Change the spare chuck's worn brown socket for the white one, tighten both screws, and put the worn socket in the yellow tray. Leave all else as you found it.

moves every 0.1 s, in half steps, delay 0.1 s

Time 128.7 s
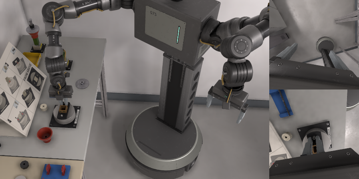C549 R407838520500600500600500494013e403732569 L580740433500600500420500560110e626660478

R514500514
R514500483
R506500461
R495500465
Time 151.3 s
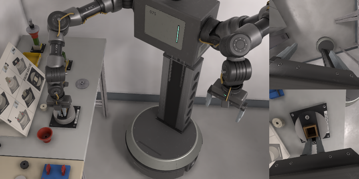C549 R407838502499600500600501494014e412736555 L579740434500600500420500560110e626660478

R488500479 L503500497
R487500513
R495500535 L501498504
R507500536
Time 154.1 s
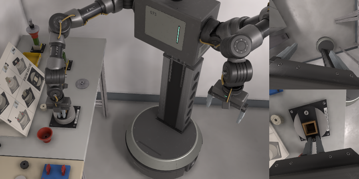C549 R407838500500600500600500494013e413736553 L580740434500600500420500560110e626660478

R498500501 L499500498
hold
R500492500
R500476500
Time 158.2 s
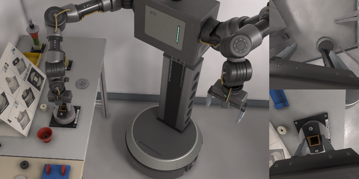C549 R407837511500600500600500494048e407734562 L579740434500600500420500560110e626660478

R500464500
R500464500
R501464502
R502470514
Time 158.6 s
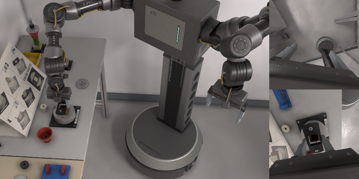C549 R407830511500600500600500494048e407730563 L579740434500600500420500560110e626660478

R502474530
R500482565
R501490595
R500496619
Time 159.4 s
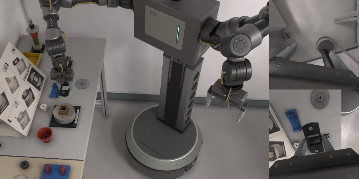C549 R408829540500600500600500494048e397726589 L579740434500600500420500560110e626660478

R502594527
R499588506
R500566500
R500542497
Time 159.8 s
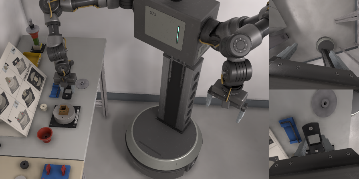C549 R408845546500600501600500494048e396737593 L579740434500600500420500560110e626660478

R503530500
R501522502
R501520502
R500514500
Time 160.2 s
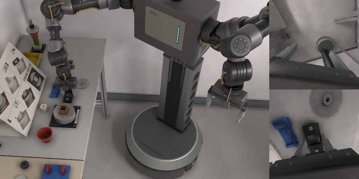C549 R408851546500600500600500494048e397742592 L580740434500600500420500560110e626660478

hold
hold
hold
R502500499500500500516
hold
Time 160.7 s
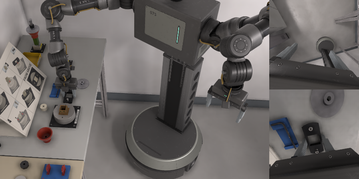C549 R408852546500600500600500494048e397743591 L580740434500600500420500560110e626660478

hold
R498500501
R498490501
R498470501
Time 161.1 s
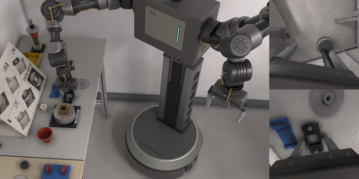C549 R408853546500600500600500494064e397743591 L580740434500600500420500560110e626660478

R500442497498518501500
R501414492500552500500
R500402482500584500500
R500406474500604500500e497452497
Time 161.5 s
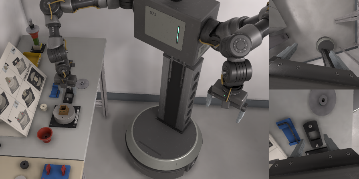C549 R408843545500600500598500481064e396739594 L579740434500600500420500560110e626660478

R500432466500612500494
R500464459502612499500
R499488452502614499500
R499498449500612500500
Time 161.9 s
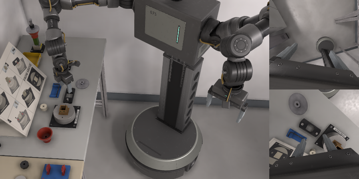C549 R408829539500600499563500422058e396732592 L580740434500600500420500560110e626660478

R501500448500614500500
R499500449500614500500e512512459
R500500450500614500500e513512453
R499498449500612500500e514508454
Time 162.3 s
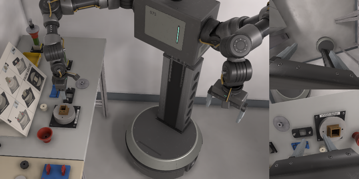C549 R408829530500600500494500400058e398736584 L579740434500600500420500560110e626660478

R502500449500614500500e516500450
R501498448500614500500e518494453
R500498450500612500500e519490451
R500498450500610500500e520502455
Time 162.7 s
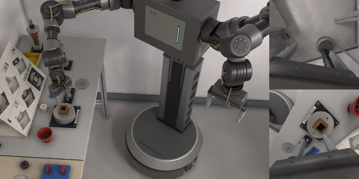C549 R408829520500600500428500431058e401736575 L579740434500600500420500560110e626660478

R500504456498602501500e516512460
R500518469500586500500e515524474
R500530484500562500500
R499538493500534500500
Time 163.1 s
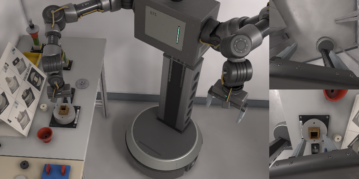C549 R408830512500600500400500490058e405738567 L580740434500600500420500560110e626660478

R500540500500516500500
R500532500
R500524500
R500514500
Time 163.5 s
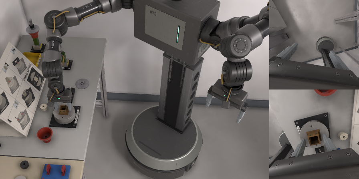C549 R407837511501600500400500507058e406743566 L580740434500600500420500560110e626660478

R500508500498498501460
R500502500498500501460
R500500500500500500460
R500500500500500500460
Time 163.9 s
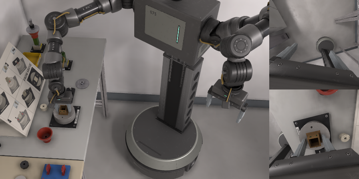C549 R408839511500600500400500506045e406744566 L580740434500600500420500560110e626660478

R501500502500500500490
R501500502500500500490
R501500502500500500490
hold
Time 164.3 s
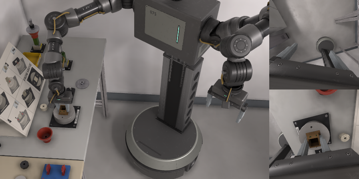C549 R407839511500600500400500506035e406744566 L580740434500600500420500560110e626660478

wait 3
R500490500
R500478500
R500462500
R501452502e494458502
R498448507500502500500e491452505
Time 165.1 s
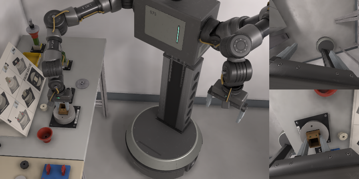C549 R408835511500600500400500506035e406742566 L580740434500600500420500560110e626660478

R494450521502508499500e488448517
R483452548502524499500e477452545
R472452576500538500500e469454575
R461466600500550500500
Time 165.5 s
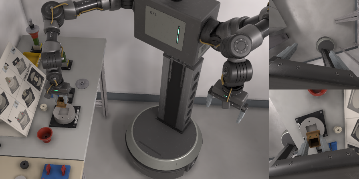C549 R406825516500600500401500516035e403733570 L580740433500600500420500560110e626660478

R456482612500558500500
R452490618502562499500e471488615
R452492618502562499500e478480614
R454492616500560500500e487488615
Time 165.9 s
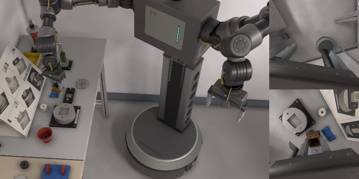C549 R397821537500600500414500551035e397729590 L579740434500600500420500560110e626660478

R457492617500560500500e492496619
R455492618500562500500
R454490616502560499500
R451494616502560499500
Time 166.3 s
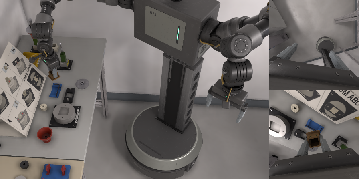C549 R389820559500600500441500581035e395728612 L580740434500600500420500560110e626660478

R450494615500556500500
R447494612501552502500
R443494613501548502500
R442496611500542500500
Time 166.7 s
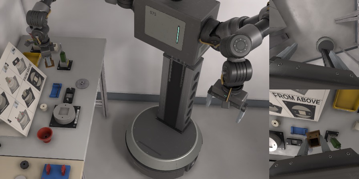C549 R379819581500600500473500596035e398729632 L580740434500600500420500560110e626660478

R436500608500538500500
R430502603501534502500
R421502592501530502500
R404504572501522502500e495496488
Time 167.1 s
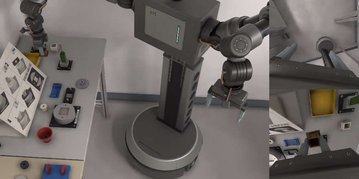C549 R367819601500600500498500600035e402731645 L580740434500600500420500560110e626660478

R393508550501512502500e479492450
R392518530
R403530515501502502500
R431550505501500502500
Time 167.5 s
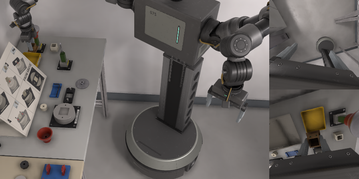C549 R348821611501600500506500600035e400731638 L580740434500600500420500560110e626660478

R462562501
R486558502
R497542500
R500526500
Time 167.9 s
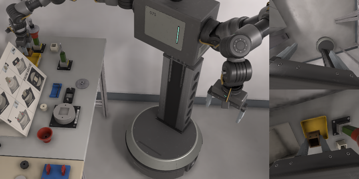C549 R341832612500600500507500600035e397737625 L579740434500600500420500560110e626660478

R500514497
R499506496
hold
hold
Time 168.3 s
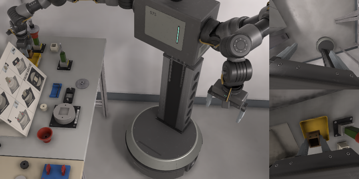C549 R341834611500600500506500600035e397740623 L579740434500600500420500560110e626660478

R501498502
hold
hold
R498518501
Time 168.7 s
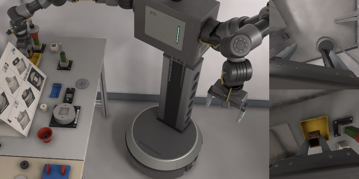C549 R341834611500600500506500600035e397740623 L580740434500600500420500560110e626660478

R497538503
R497558503
R497560503
R500552500
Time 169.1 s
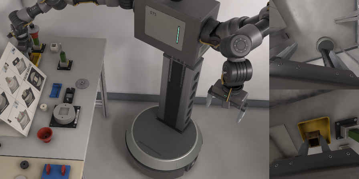C549 R340842612500600500506500600035e397744620 L580740434500600500420500560110e626660478

R500534500
R500516500
hold
R501500502
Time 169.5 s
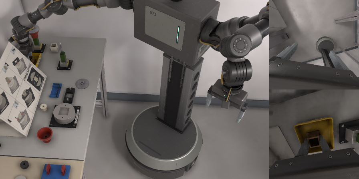C549 R340848612500600500506500600035e397750617 L579740434500600500420500560110e626660478

R501500502
hold
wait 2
R498500501
hold
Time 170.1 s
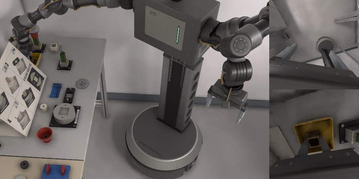C549 R340848612500600500506500600035e397750617 L580740434500600500420500560110e626660478

hold
hold
R500500500500500500515
hold
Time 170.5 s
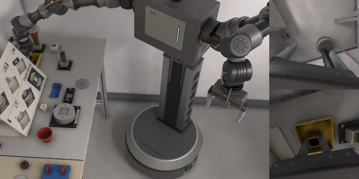C549 R340848612500600500506500600035e397750616 L580740434500600500420500560110e626660478

hold
hold
R502496499
R502482499
R502462499500500500508
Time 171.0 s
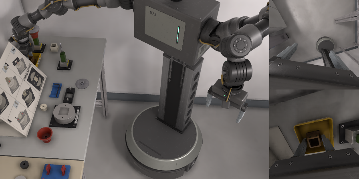C549 R340848612500600500506500600050e397750616 L580740434500600500420500560110e626660478

R504434499
R512412498
R530400496
R553408495
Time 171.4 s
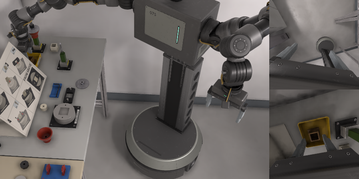C549 R341837612500600500506500600058e397742623 L579740434500600500420500560110e626660478

R581436495500498500500
R602466498
R613486510499498498500
R607496528499498498500
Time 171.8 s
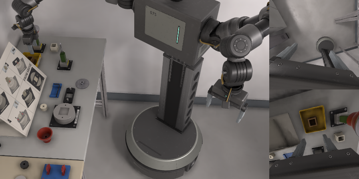C549 R354824611499600500505500600058e401734642 L580740434500600500420500560110e626660478

R587500560500496497500
R563504588500496497500
R537504610500496497500
R522508614499496498500e557510575
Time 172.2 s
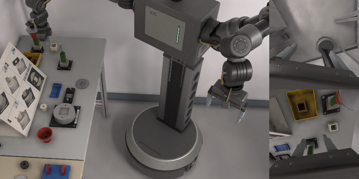C549 R371823620499600501503499600058e411734660 L580740434500600500420500560110e626660478

R513518603e551512559
R508532585500498500500
R501548551500498500500
R498558525
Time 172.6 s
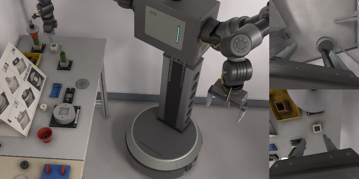C549 R374826639500600500501500600058e420736672 L580740434500600500420500560110e626660478

R495552507
R494540502
R497524503
R500512500
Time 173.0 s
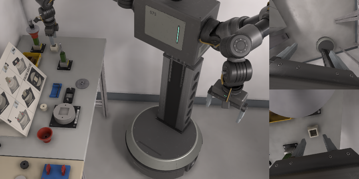C549 R373836643500600500500500600058e418736670 L579740434500600500420500560110e626660478

hold
hold
R500500500
hold
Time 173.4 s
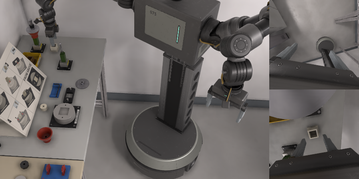C549 R373838643500600500500500600058e418736670 L580740434500600500420500560110e626660478

hold
R493510498
R487524497
R487542497
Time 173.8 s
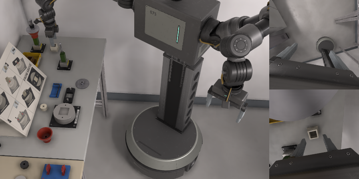C549 R373839643500600500500500600058e417736669 L580740434500600500420500560110e626660478

R493550498
R499544498
R500530500
R501516502
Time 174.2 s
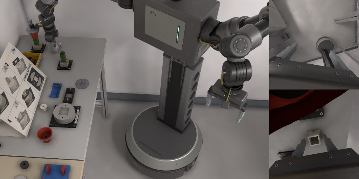C549 R371847642500600500500500600058e413737664 L579740434500600500420500560110e626660478

R501508502
hold
hold
hold
R500500500500500500460
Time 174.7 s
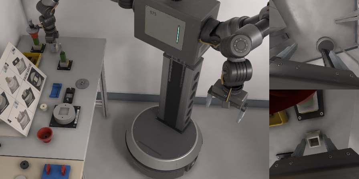C549 R371849642500600500500500600058e412737662 L579740434500600500420500560110e626660478

R500500500500500500460
R500500500500500500460
R500500500500500500460
R500500500500500500461
hold
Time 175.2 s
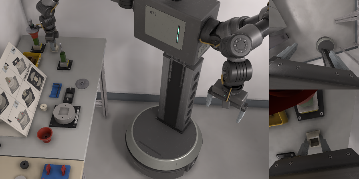C549 R371849642500600500500500600036e412737662 L580740434500600500420500560110e626660478

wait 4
R502480499
R502456496
R505422493
R508400488
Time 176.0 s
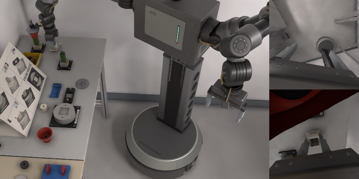C549 R371844642500600500500500600035e414736665 L579740434500600500420500560110e626660478

R509386477
R508390460502498499500
R502418428502496499500
R498452398502494499500
